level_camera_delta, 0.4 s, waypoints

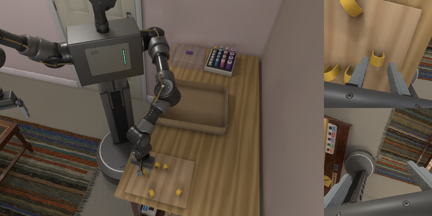R -590 723 575, 0 100 0, -96 0 -29, 110. L -88 1126 560, 0 100 0, -96 0 29, 38. Base. Camera 1194, 0 75 66, 100 -1 0

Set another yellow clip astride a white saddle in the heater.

R500500500 L501530500500501500502 B500500500
